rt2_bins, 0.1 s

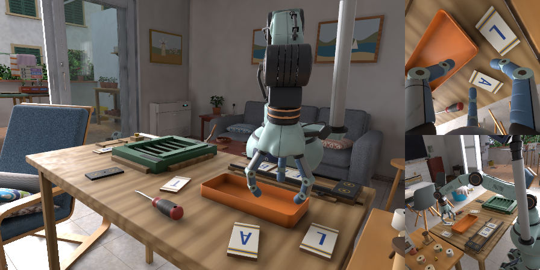R 533 257 99, -17 -5 -98, 93 32 -17, 75, tips 0 -45 146, 40 23 147, -39 23 147. Base. Camera 1033 462 319, -75 -63 -21, -65 76 3

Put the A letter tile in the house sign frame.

0 141 120 120 129 128 134 121 128 128 128 128 128 128 128 128 128 128 128 128
